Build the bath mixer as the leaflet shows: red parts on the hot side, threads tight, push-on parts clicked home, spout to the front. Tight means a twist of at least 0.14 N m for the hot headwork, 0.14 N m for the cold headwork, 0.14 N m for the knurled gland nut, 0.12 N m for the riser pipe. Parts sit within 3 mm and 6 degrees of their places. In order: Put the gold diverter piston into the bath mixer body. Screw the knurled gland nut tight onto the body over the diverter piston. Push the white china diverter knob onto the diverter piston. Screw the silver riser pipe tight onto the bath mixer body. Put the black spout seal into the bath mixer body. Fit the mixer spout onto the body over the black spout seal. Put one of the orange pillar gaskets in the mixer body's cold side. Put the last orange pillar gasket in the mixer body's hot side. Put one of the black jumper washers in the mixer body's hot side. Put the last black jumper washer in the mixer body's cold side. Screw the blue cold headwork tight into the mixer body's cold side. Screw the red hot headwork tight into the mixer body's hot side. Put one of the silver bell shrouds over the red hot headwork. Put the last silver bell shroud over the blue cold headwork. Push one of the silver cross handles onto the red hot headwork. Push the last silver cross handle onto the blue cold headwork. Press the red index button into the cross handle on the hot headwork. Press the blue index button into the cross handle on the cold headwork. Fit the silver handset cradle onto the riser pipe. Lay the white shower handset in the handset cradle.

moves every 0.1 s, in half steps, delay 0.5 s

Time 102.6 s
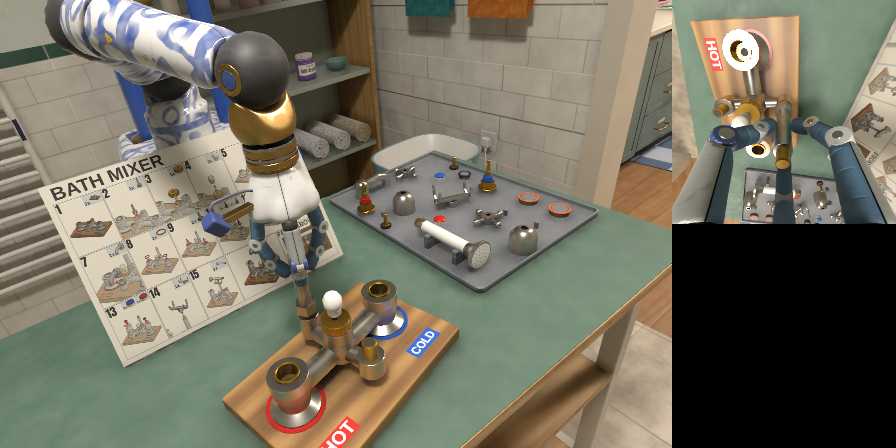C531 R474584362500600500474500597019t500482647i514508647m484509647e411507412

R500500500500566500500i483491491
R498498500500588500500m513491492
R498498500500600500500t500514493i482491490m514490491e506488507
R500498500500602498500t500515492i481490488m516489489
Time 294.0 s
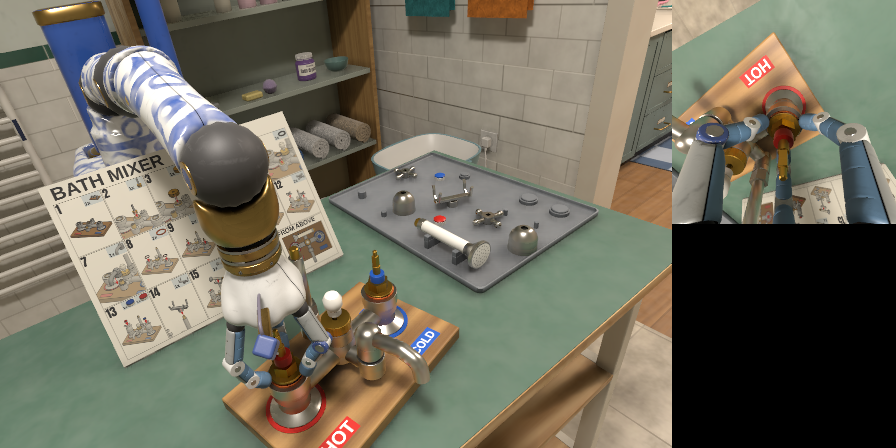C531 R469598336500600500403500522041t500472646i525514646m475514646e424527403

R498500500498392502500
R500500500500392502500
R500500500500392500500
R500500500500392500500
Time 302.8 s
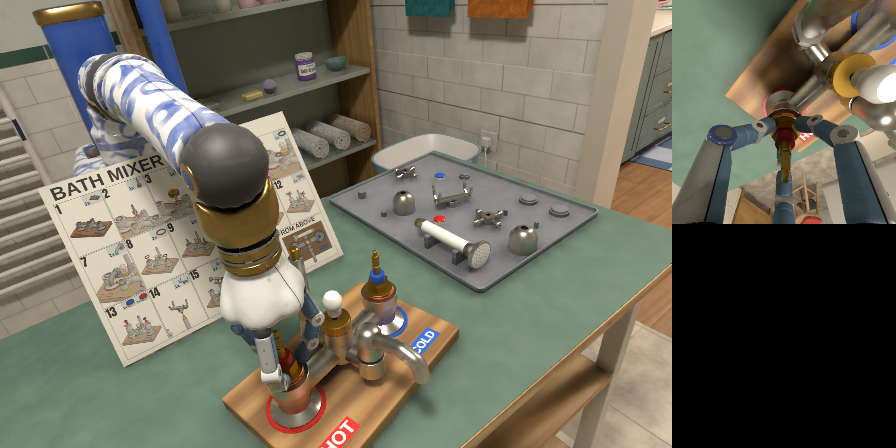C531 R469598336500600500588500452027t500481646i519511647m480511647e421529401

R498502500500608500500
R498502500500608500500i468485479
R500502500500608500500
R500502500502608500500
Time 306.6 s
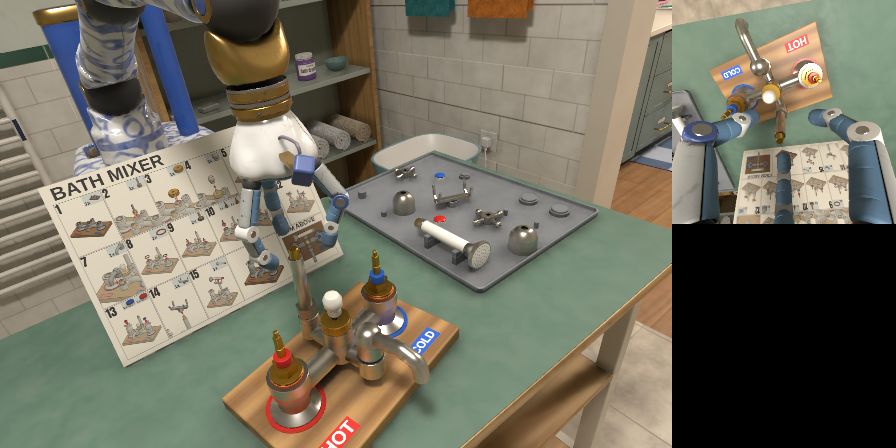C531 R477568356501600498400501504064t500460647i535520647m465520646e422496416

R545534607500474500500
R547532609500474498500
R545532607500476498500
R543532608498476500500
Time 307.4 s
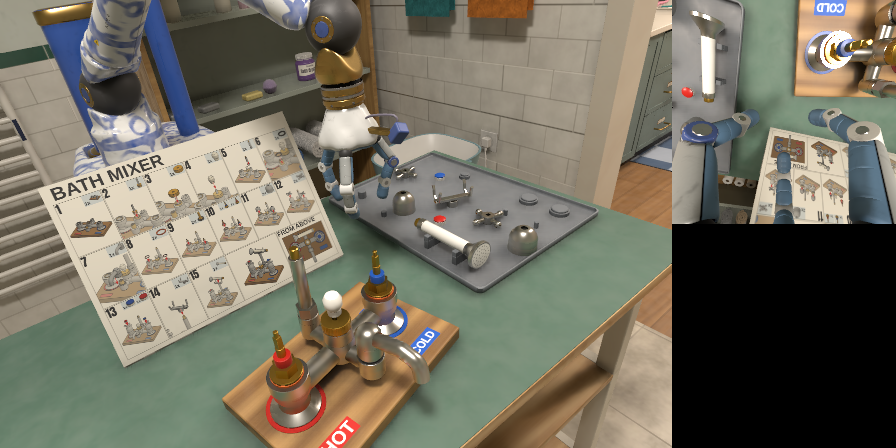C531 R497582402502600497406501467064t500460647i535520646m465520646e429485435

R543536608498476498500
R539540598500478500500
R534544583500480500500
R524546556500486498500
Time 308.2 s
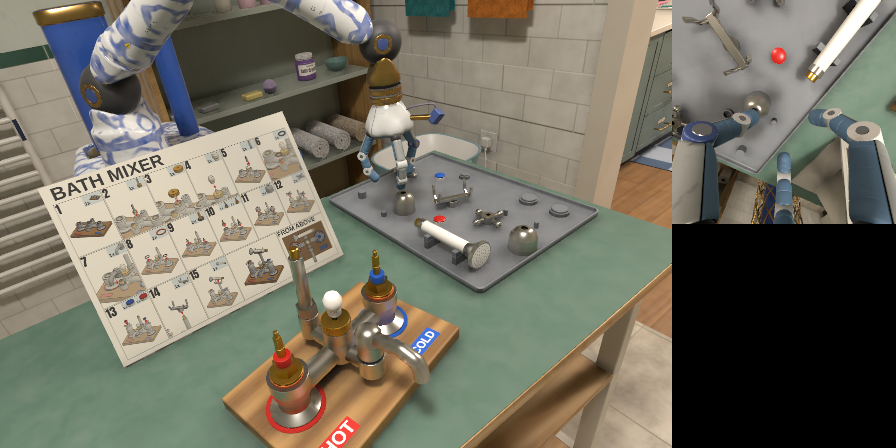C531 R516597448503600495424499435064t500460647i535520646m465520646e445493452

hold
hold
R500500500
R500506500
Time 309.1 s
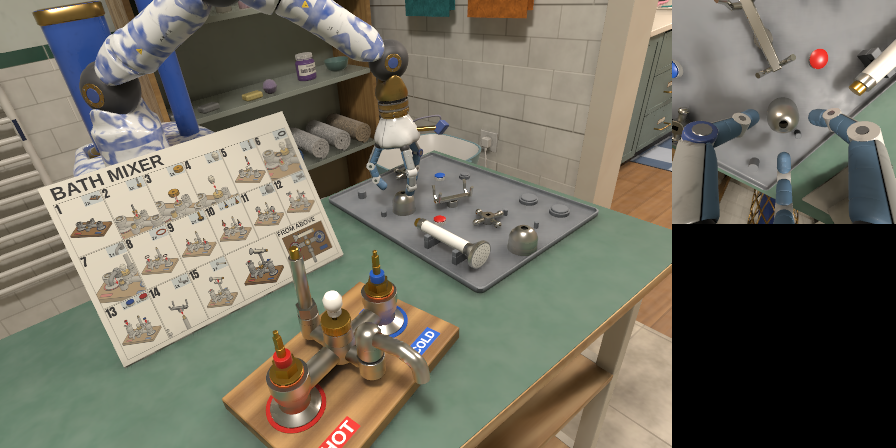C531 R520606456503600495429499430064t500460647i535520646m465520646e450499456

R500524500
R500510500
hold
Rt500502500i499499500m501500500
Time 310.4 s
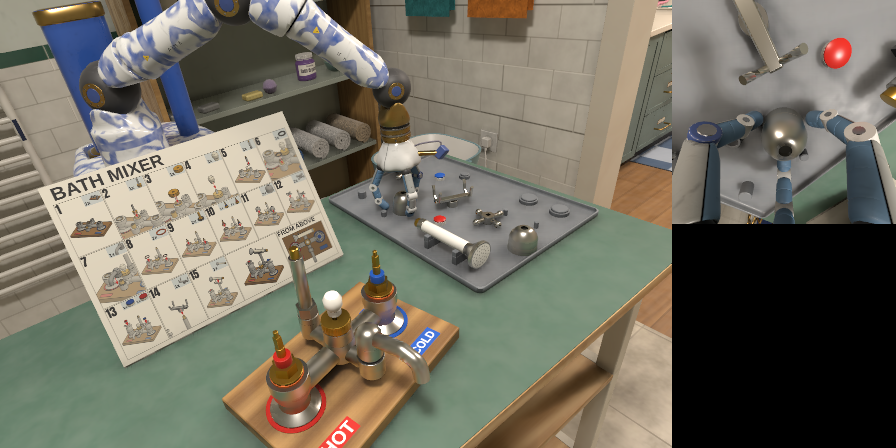C531 R520619456502600495429498430056t500465647i531518646m468519647e454507457

Rt500504499i496497499m503498499
R502488500t500512497i487492496m511494496
R502474500t500517494i479488492m518490492
R500466500t500518493i478487490m521488490e491480494
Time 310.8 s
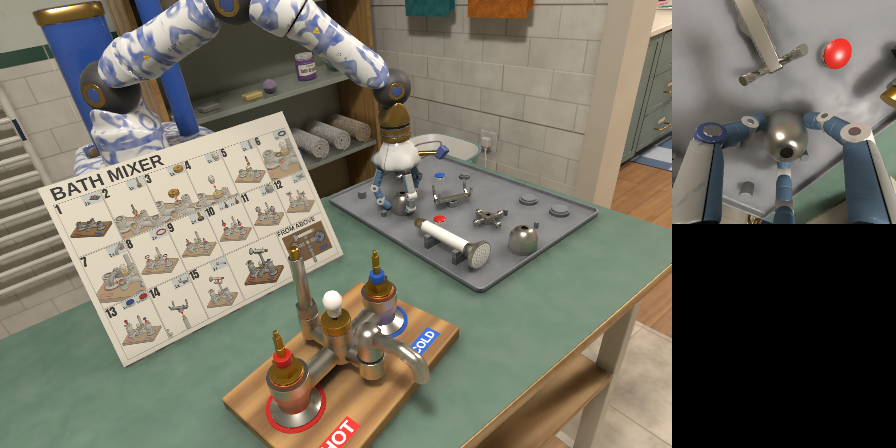C531 R520619456502600495429498430047t500470647i528517647m472516647e454507457

R498464500e490482492
R500476498e493488497
hold
hold
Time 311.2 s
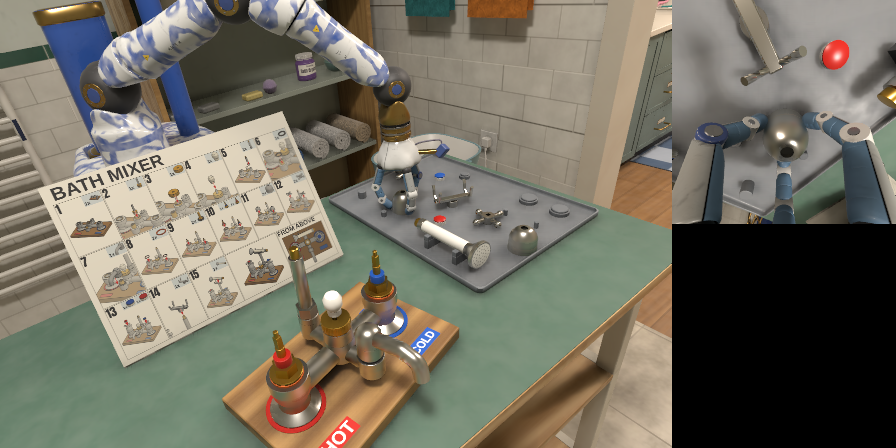C531 R520618456502600495429498430044t500471647i527516647m475515647e454507457

hold
R498498500
hold
R497490496
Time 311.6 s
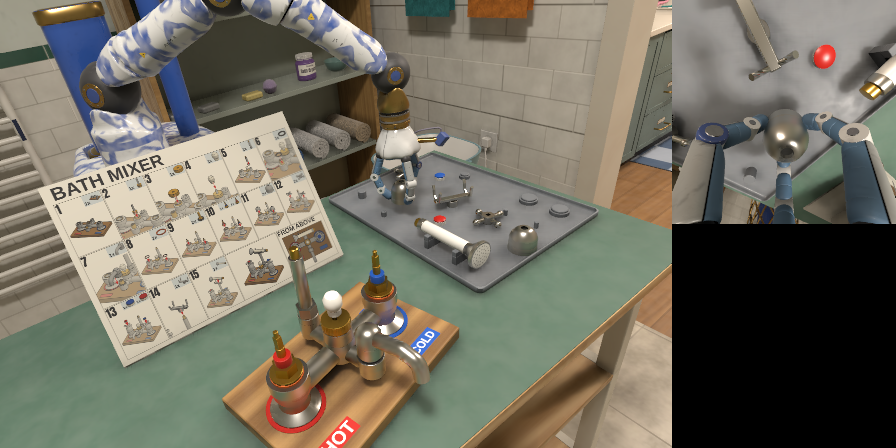C531 R520612456502600495429498430043t500472646i526516646m475514646e452503456

R495468487
R487448466500498500500
R472440436500494500500
R464444414500492500500
R459450400500492502500
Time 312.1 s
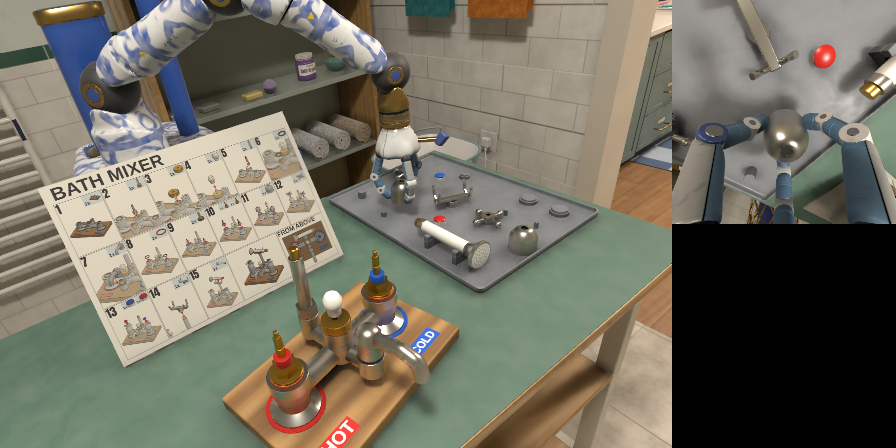C531 R520612456502600495429498430043t500472646i526516646m475514646e452503456

R456456399500492502500
R456458397500492500500e454474446
R456460399500492500500
R458460398500492502500
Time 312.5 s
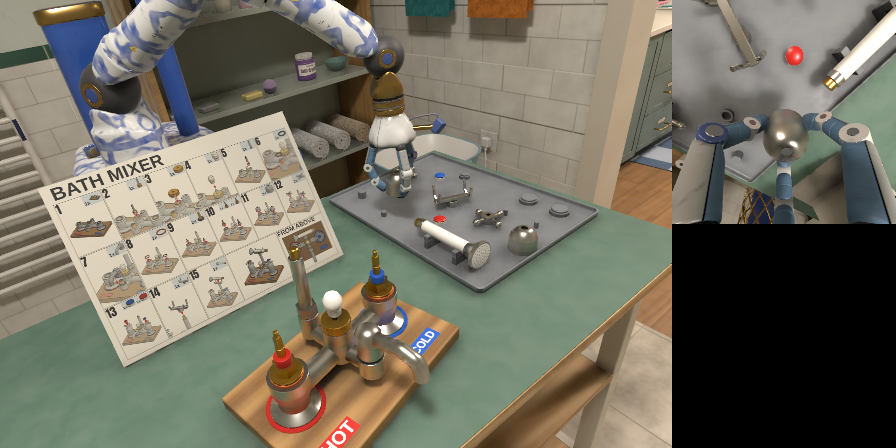C531 R516601446503600495431498428043t500472646i526516646m475514646e447496452

R458458398500492502500
R458458396500492500500m521490490
R456460399500492500500
R459460400498492500500
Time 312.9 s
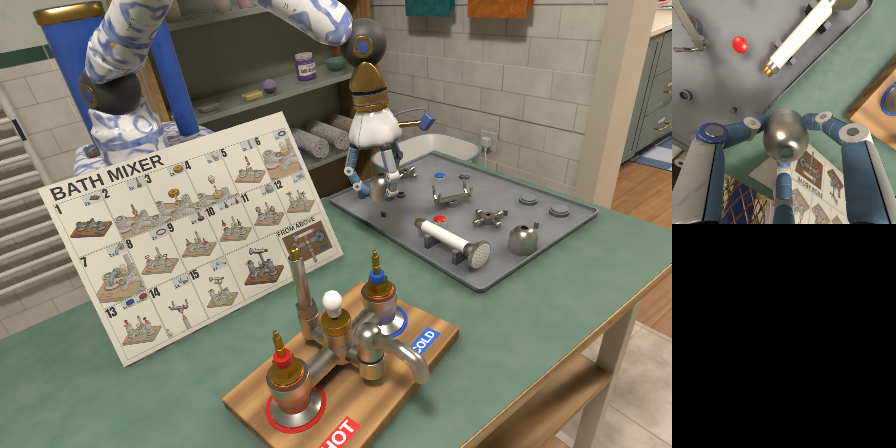C531 R506592424503600495436498423043t500472646i526516646m475514646e436488441

R456460399498492500500
R456458399500492500500e469510459
R456458399500492500500e471516457
R456460397500494500500
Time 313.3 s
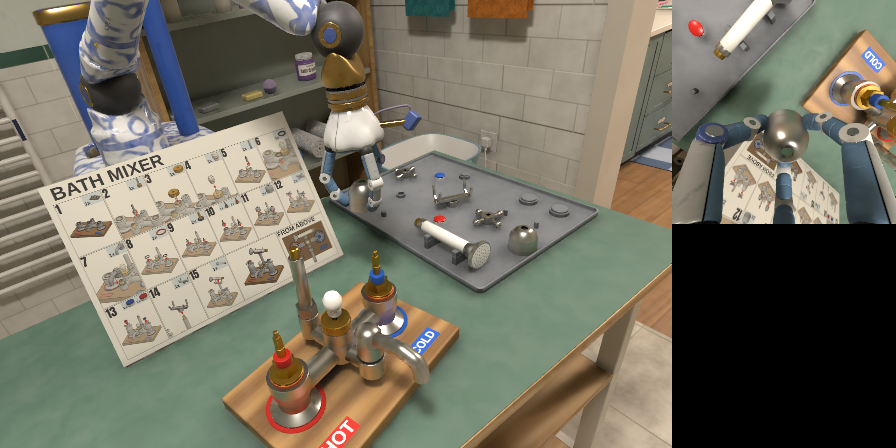C531 R497583402503600496441499419043t500472646i526516646m475514646e427485432

R459462400498494500500
R459460400498492500500
R456462397500492500500
R456472395500492500500
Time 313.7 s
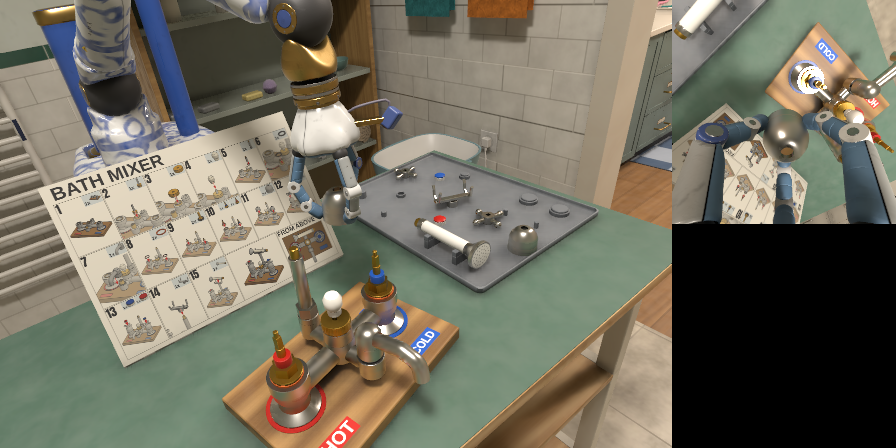C531 R488574380504600496446499416043t500472646i527516646m475514646e420486424

R459494400498492500500
R466536417496492499500
R474574436
R484594464498498500500
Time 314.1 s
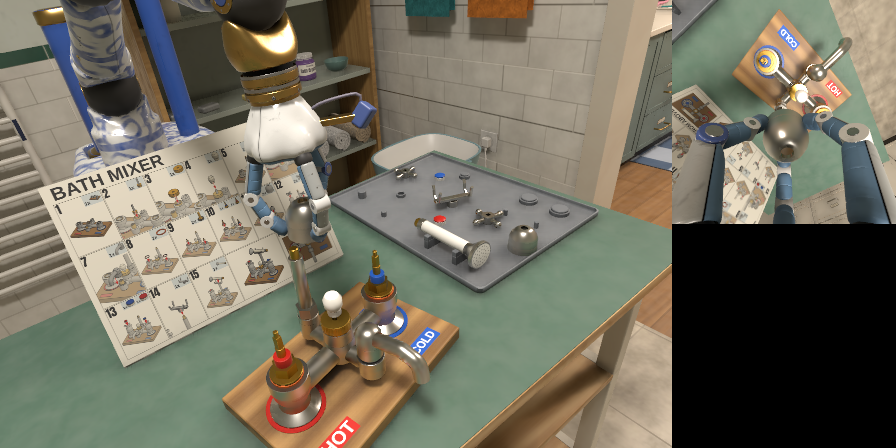C531 R478565358504600496451499413043t500472646i527516646m475514646e416491416

R496596489500500502500
R502582502500500502500
R502554502
R500526502
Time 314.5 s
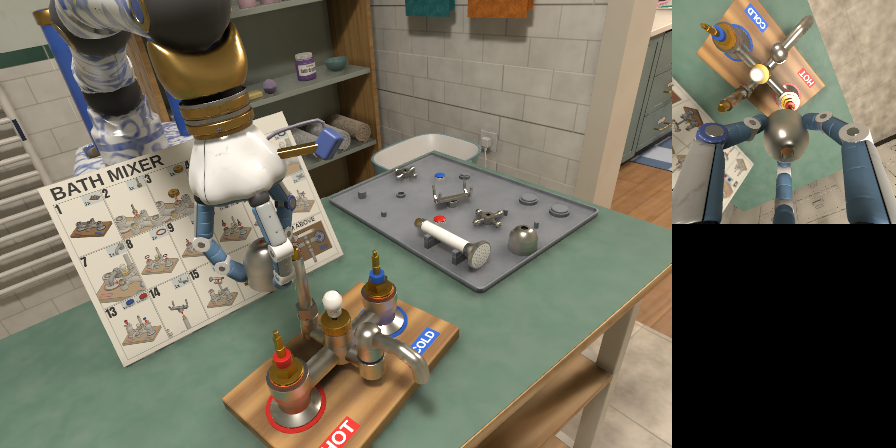C531 R470568339506600496456499410043t500472646i527516646m475514646e417506406

hold
hold
hold
hold
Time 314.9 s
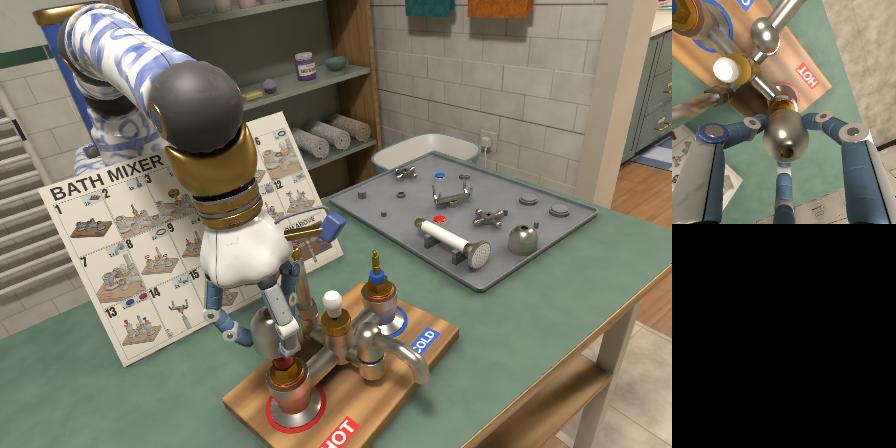C531 R468587336504600497456499410043t500472646i527516646m475514646e417515403

R502502500502500498500
R502508500
R500512500
R498512500
R500510500
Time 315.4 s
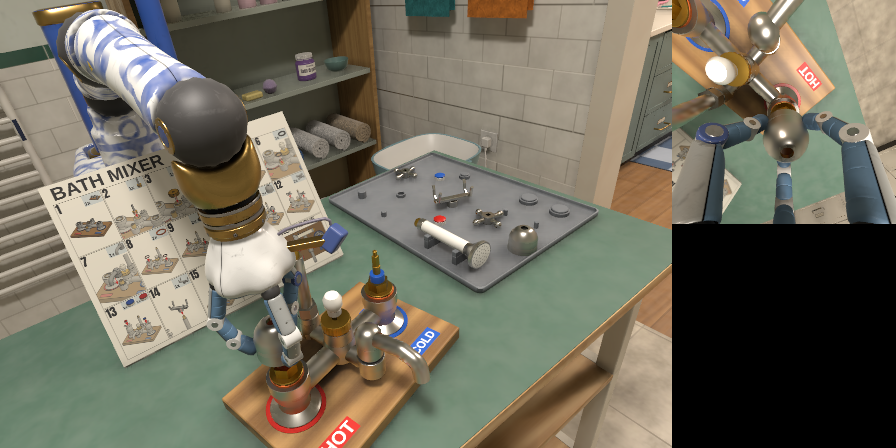C531 R468589336504600497456499410043t500472646i527516646m475514646e417515402

R500512500i478488490m520490491
R500514500
R500514500
R500516500
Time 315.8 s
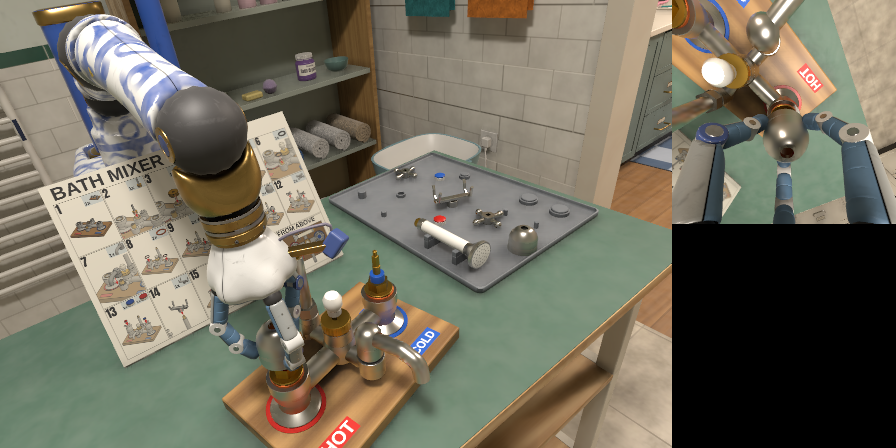C531 R469591336505600497456500410043t500472646i527516646m475514646e417517402

R500516500
R498516500
R498516500
R500512500
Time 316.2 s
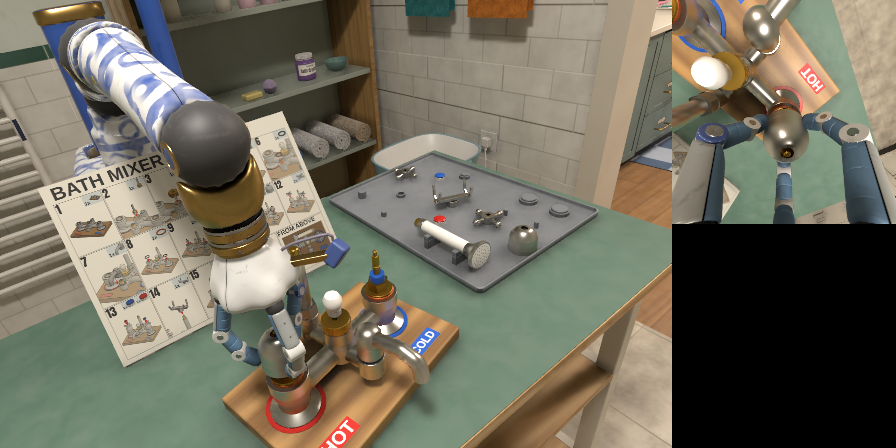C531 R469594336505600497456500410043t500472646i526516646m475514646e417518402

R500508500
hold
R500500500
hold
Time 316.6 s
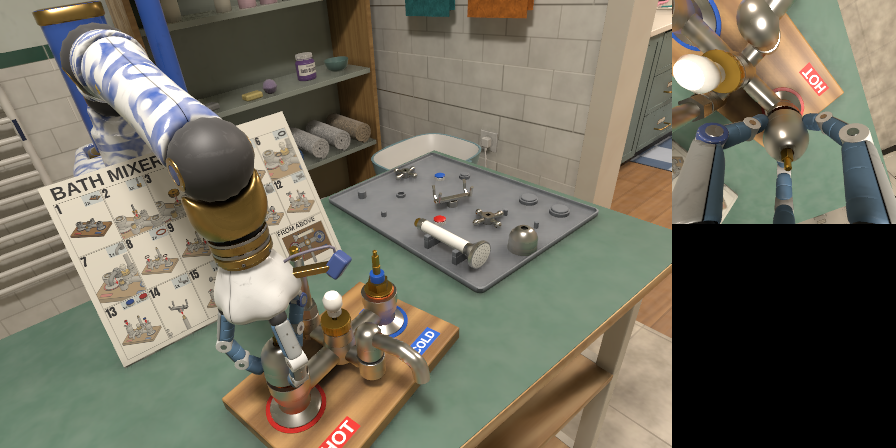C531 R469597336505600497456500410043t500472646i526516646m475514646e417519401

hold
Rt499513495i484490493m516493494
Rt500504498i494497498m506498498
Rt500499500i501500500m499500500
Rt500499500i501501500m499500500
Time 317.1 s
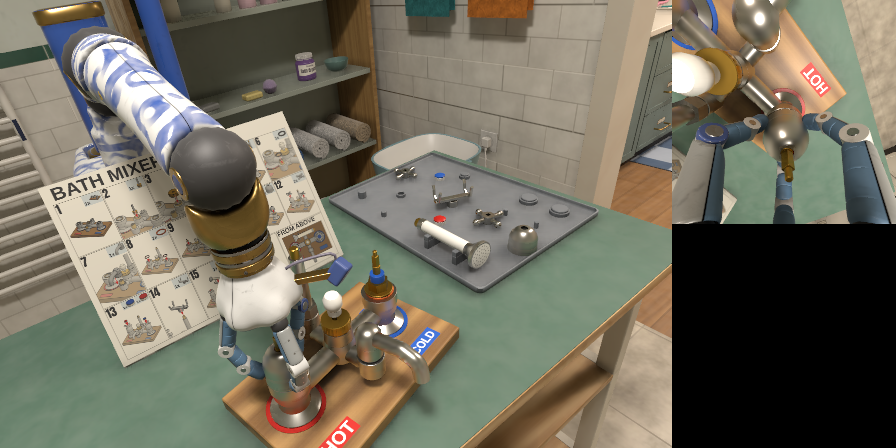C531 R469599336505600497456500410043t500472646i526516646m475514646e417520401

Rt500498500i501501500m499501500
Rt500498500i501501500m498501500
Rt500494500i504502500m495503500
Rt500491500i507503500m492504500
Ri506502500m494504500
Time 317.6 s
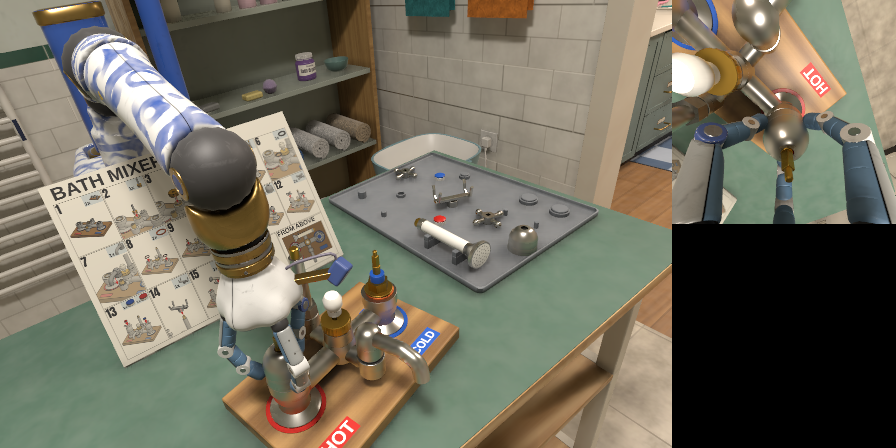C531 R469599336505600497456500410046t500470646i528517647m474515646e417520401

Ri503501500
hold
hold
R500496500
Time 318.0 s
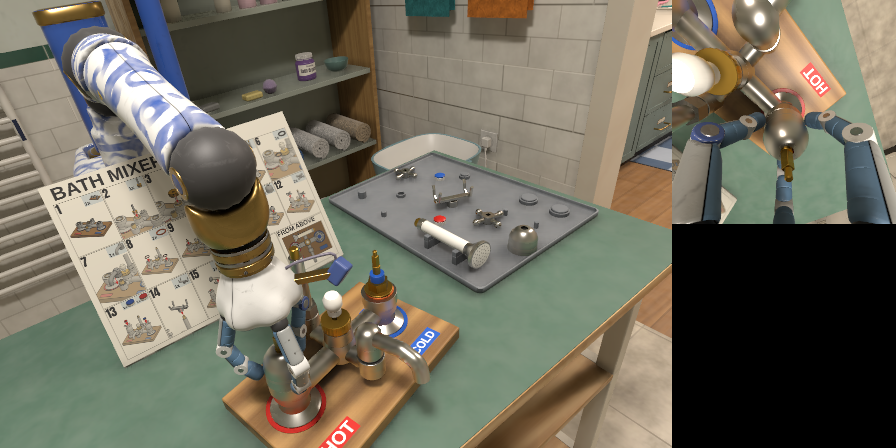C531 R469599336505600497456500410053t500466647i530519647m471517647e417520401

R500474500
R500446502
R498416502
R501398506
R506392521e493452516
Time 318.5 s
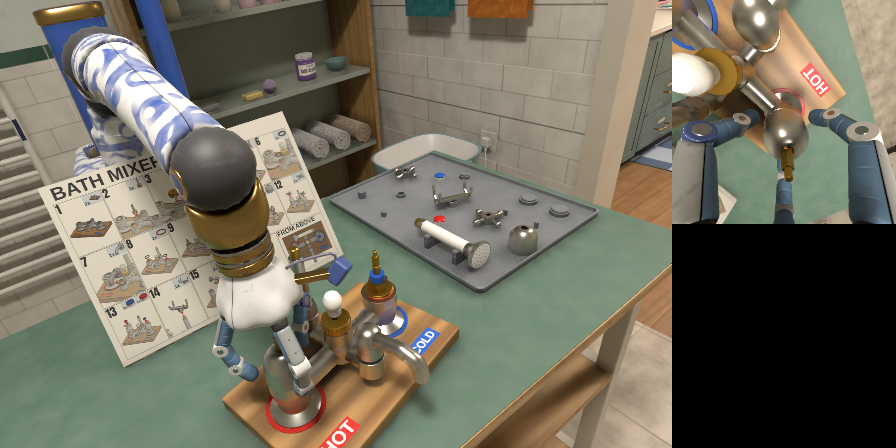C531 R469599336505600497456500410064t500460646i535520647m466520647e417520401

R511404545
R517438574502500502500
R525478599503500504500
R529512610503500505500
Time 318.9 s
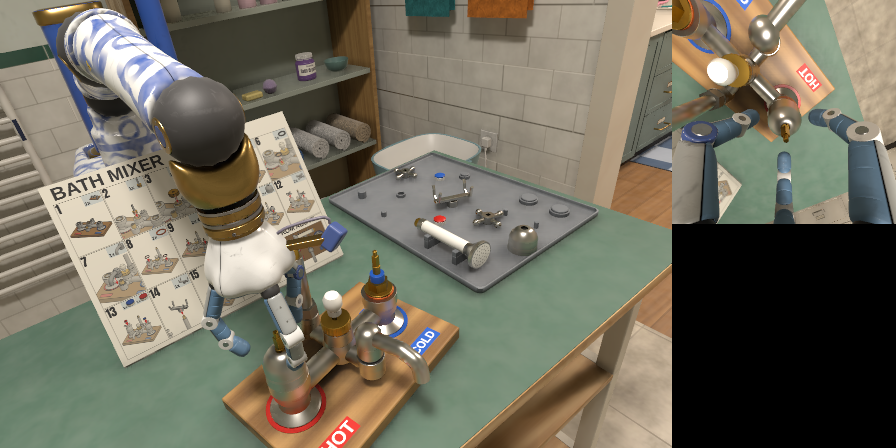C531 R469585336506600497456500410064t500460646i535520647m466520647e417515402

R529532608
R528542606505500503500
R525546603505500503500
R523554589503500504500
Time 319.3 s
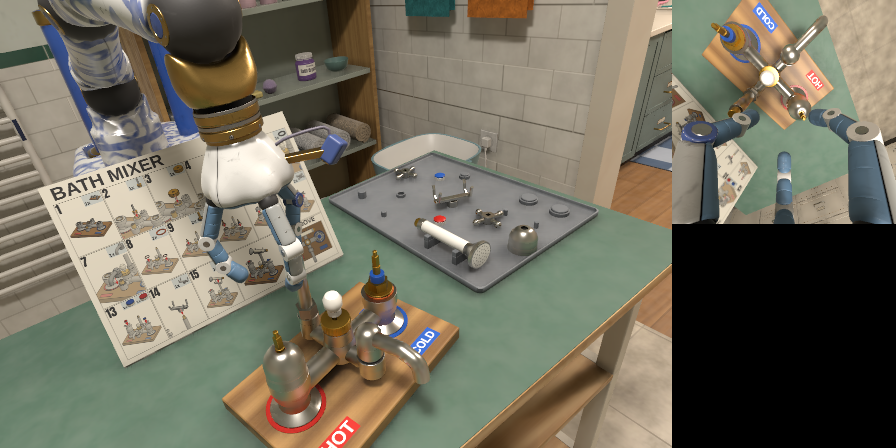C531 R472569348505600497457500410064t500460646i535520647m466520647e414501408

R520562576e517502511
R515568554502500502500
R510572537
R504566520
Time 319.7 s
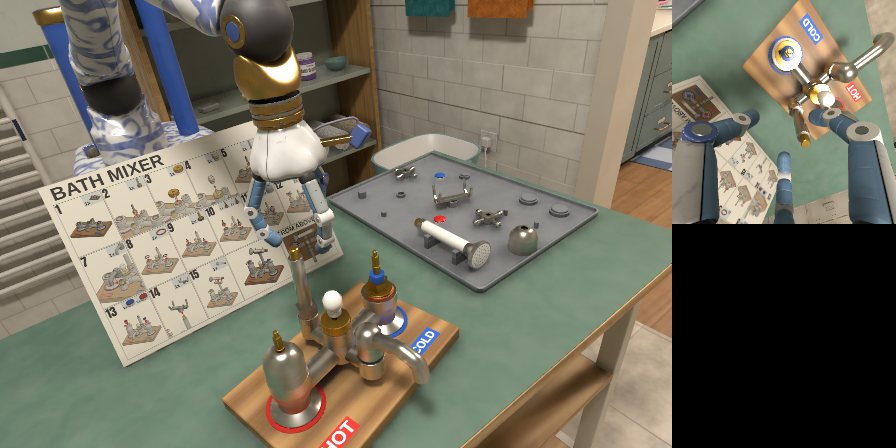C531 R478576371502600499456500410064t500460646i535520647m466520647e415488417

R501550506
R500530500
hold
hold
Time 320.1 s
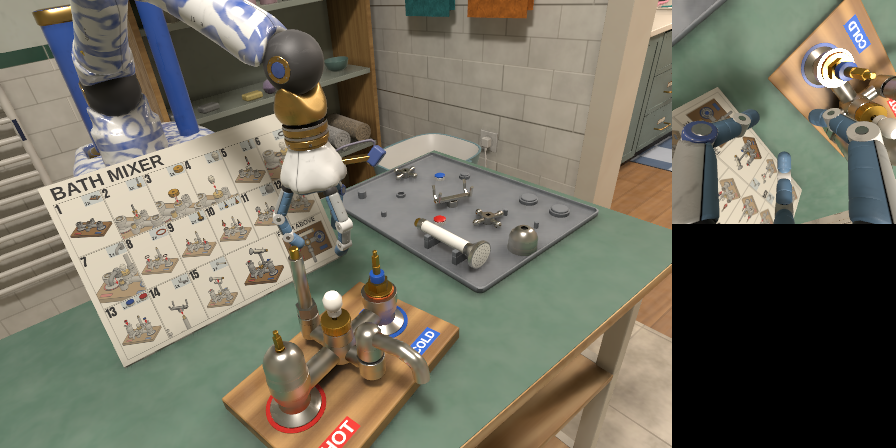C531 R482590386500600500456500410064t500460646i535520647m466520647e419488421

hold
hold
hold
hold
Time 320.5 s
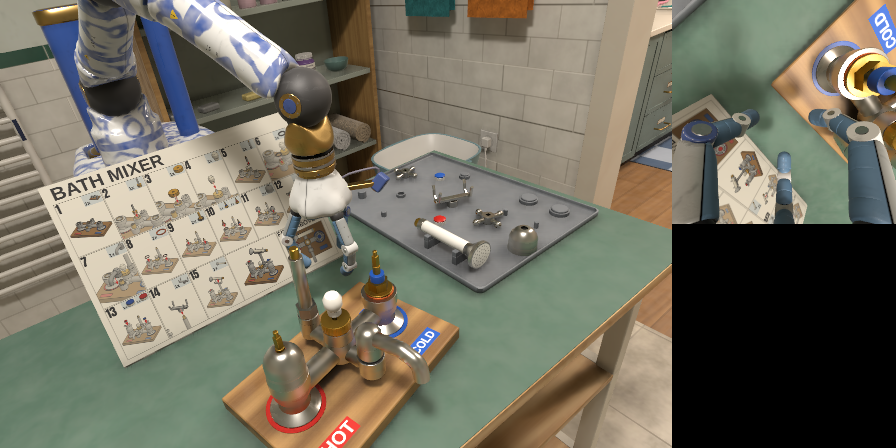C531 R483599388500600500456500410064t500460646i535520647m466520647e422492419

R498498498
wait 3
B500501500
B500506500
B500514500
B500521500
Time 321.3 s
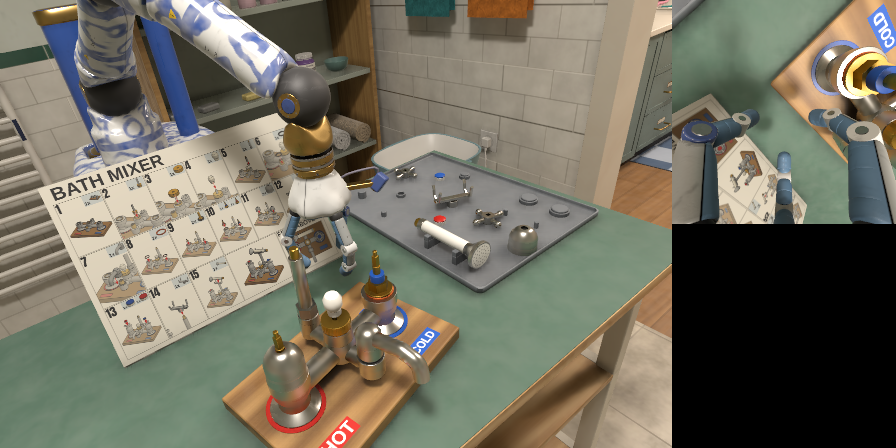C531 R482599387500600500456500410064t500460646i535520647m466520647e422492419

B500527500
R500500500 B500533500
B500539500
B501543500
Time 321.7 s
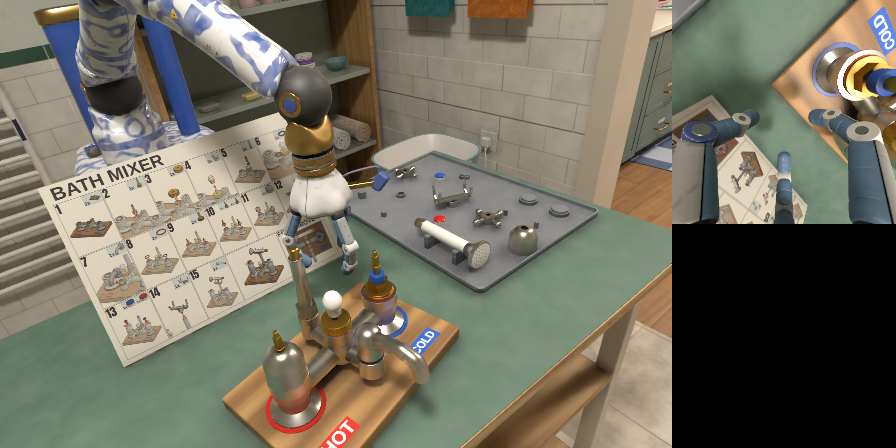C531 R483599388500600500456500410064t500460646i535520647m466520647e423492420

B501548499
B500550500
B500551500
B500552500
